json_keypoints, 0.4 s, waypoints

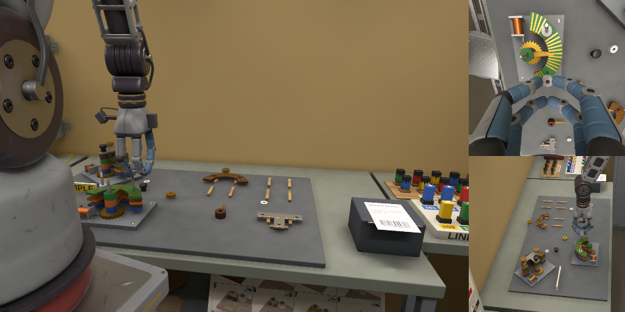R 644 173 124, -1 0 -100, 97 25 -1, 12, tips 18 -13 146, 18 16 146, -18 7 143, -18 -6 143. Base. Camera 84 -312 388, 87 38 -31, 40 -92 1
{"arm": {"points": [644.3, 173.2, 244.5, 627.9, 169.2, 124.6, 659.2, 177.4, 124.4], "thumb": [18.0, -12.6, 146.1], "index": [18.4, 15.8, 146.4], "middle": [-18.4, 7.3, 143.2], "ring": [-18.4, -6.3, 143.3]}, "base": [0.0, 0.0, 0.000]}

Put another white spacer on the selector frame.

{"arm": {"points": [644.4, 173.2, 241.5, 633.9, 170.7, 121.5, 653.2, 175.8, 121.4], "thumb": [18.0, -5.8, 143.0], "index": [18.4, 2.8, 141.4], "middle": [-18.4, 4.8, 142.2], "ring": [-18.4, -3.9, 142.3]}, "base": [0.0, 0.1, 0.000]}
